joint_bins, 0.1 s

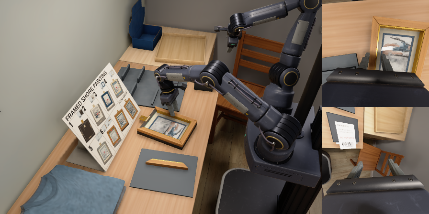R joints -27 -5 -25 118 118 -72 10, 355 -396 277, 15 -57 -81, 21 -78 58, 76. L joints -22 70 -5 53 -10 81 18, 542 2 64, -29 4 -96, 14 99 0, 34. Torso joints 467. Base. Camera 257 1134 1080, 23 -73 -65, -95 -31 1

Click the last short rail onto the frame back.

128 128 128 128 128 128 128 176 130 113 126 148 126 114 128 80 128 128 128 128
